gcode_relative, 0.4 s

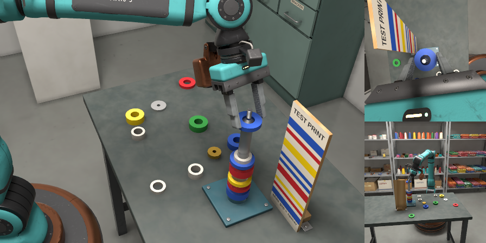R 565 -386 270, 0 -46 -89, -100 0 0, 54. Camera 119 -851 812, 39 64 -66, 85 -52 1

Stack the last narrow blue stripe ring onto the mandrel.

G91 G1 X-0.5 Y-0.3 Z-64.6 A-0.4 B-0.1 C0.0 S44.8
